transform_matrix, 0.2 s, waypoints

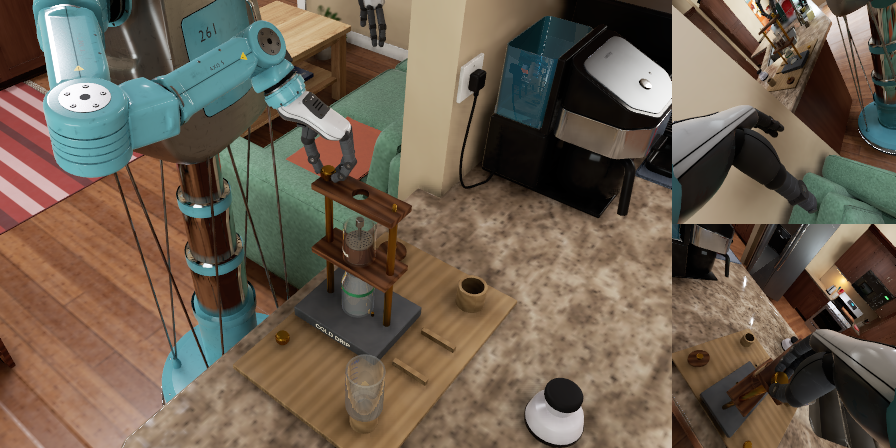R 405 -165 327, 0 0 -100, 100 3 0, 16, tips 15 32 124, 21 62 125, 5 64 126. L 200 510 244, 0 0 -100, -64 77 0, 96, tips 15 12 123, 21 -106 124, 4 -106 125. Base. Camera 772 -912 938, -32 68 -66, 91 42 -1
right matrix: -0.032 0.999 0.003 0.405 0.999 0.032 0.004 -0.165 0.004 0.003 -1.000 0.327; gripper: 0.016; thumb: 0.015 0.032 0.124; index: 0.021 0.062 0.125; middle: 0.005 0.064 0.126
left matrix: -0.767 -0.642 -0.002 0.200 -0.642 0.767 0.002 0.510 0.000 0.003 -1.000 0.244; gripper: 0.096; thumb: 0.015 0.012 0.123; index: 0.021 -0.106 0.124; middle: 0.004 -0.106 0.125
base: 0.000 0.000 0.000

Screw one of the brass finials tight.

right matrix: 0.176 0.984 0.003 0.406 0.984 -0.176 0.003 -0.165 0.004 0.003 -1.000 0.328; gripper: 0.001; thumb: 0.016 0.041 0.121; index: 0.020 0.057 0.124; middle: 0.005 0.059 0.124
left matrix: -0.767 -0.642 -0.002 0.200 -0.642 0.767 0.001 0.510 0.001 0.002 -1.000 0.244
